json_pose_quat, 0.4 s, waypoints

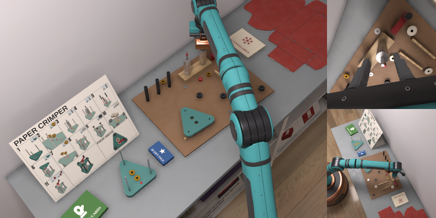R 951 -118 141, 1 0 -100, -38 -92 0, 48. Camera -152 376 1403, 55 -14 -82, -34 -94 -7
{"arm": {"position": [0.951, -0.118, 0.141], "rotation": [0.002, -0.981, 0.194, -0.002], "gripper": 0.048}}

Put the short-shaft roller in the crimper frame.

{"arm": {"position": [0.948, -0.117, 0.101]}}
